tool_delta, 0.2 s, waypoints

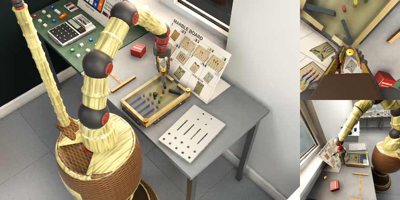R 0 1435 1410, 0 100 0, -99 0 12, 33. Camera 1499, -4 77 64, 100 5 0

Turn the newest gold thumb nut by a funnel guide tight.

R501500500500500443500
